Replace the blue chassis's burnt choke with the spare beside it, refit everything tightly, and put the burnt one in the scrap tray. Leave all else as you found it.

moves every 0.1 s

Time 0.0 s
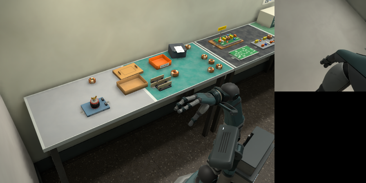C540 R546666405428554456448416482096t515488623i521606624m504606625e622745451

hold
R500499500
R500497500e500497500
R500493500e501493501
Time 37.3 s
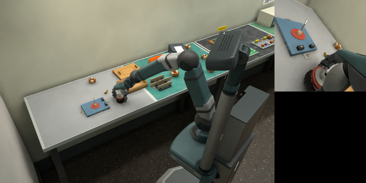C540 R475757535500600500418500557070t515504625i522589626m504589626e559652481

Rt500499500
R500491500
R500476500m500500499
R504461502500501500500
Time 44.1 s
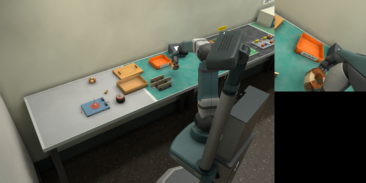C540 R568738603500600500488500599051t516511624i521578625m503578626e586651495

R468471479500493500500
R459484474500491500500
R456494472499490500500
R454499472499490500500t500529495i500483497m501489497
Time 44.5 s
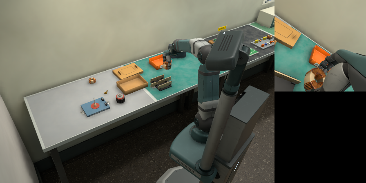C540 R551732592500600500474500597051t516511624i521578625m503578626e583648486

R453500471500489500500
R453499470500489500500
R453499470500489500500
R452500471500489501500
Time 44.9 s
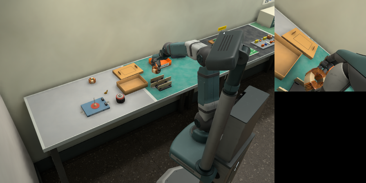C540 R531732579500600500458500591051t515511624i522578625m504578626e581647480

R452500470500489501500
R452500470499488500500
R452500470499488500500
R452500470500489500500t503529495
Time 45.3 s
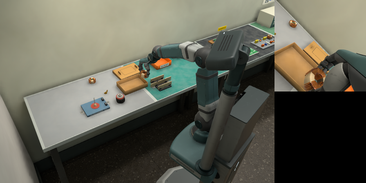C540 R511732567501600500443500582051t514511624i522578625m504578626e578646478

R453500469500489501500
R453500469500489501500
R452500470500489500500
R452499470499489500500
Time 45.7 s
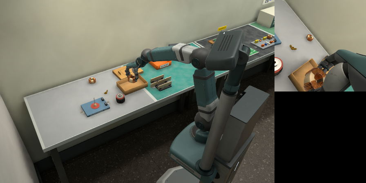C540 R492732554500600500429500571051t516511624i522578625m504578626e573647478

R453500469499489500500
R453500469500489501500
R453500470500490501500
R453499470500490501500
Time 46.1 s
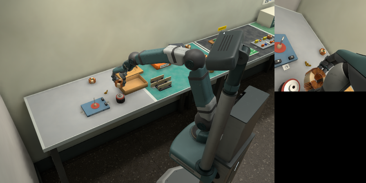C540 R472732542500600500419500559051t516511624i522578625m504578626e566649479

R453500469500490500500
R453500469500491500500
R454500470500491501500
R454500470500492501500
